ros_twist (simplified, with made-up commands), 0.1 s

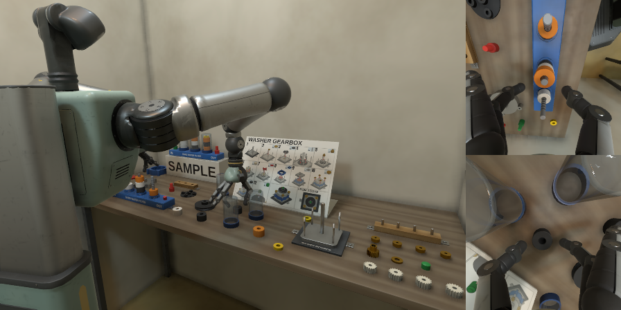R 437 -357 863, -14 -3 -99, -50 87 5, 54, tips 0 -37 145, 23 100 132, 0 34 147, -23 102 129. L 510 115 957, 4 -2 -100, -93 38 -5, 61, tips 0 40 145, 23 -99 132, 0 -38 146, -23 -99 132. Base. Camera -549 -563 1291, 95 21 -22, 21 -98 -3

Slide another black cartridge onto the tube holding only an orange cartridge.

right_twist: {linear: {x: 0.000, y: 0.001, z: -0.071}, angular: {x: 0.00, y: 0.00, z: 0.00}}
right_gripper: {position: 0.045}
right_thumb: {thumb_x: 0.000, thumb_y: 0.013, thumb_z: 0.000}
right_index: {index_x: 0.000, index_y: 0.000, index_z: 0.000}
right_middle: {middle_x: 0.000, middle_y: -0.013, middle_z: 0.000}
right_ring: {ring_x: 0.000, ring_y: 0.000, ring_z: 0.000}
left_twist: {linear: {x: 0.068, y: 0.193, z: 0.046}, angular: {x: 0.01, y: 0.04, z: 0.00}}
left_gripper: {position: 0.062}
left_thumb: {thumb_x: 0.000, thumb_y: 0.000, thumb_z: 0.000}
left_index: {index_x: 0.000, index_y: 0.000, index_z: 0.000}
left_middle: {middle_x: 0.000, middle_y: 0.000, middle_z: 0.000}
left_ring: {ring_x: 0.000, ring_y: 0.000, ring_z: 0.000}
cmd_vel: {linear: {x: 0.000, y: 0.000}, angular: {z: 0.00}}
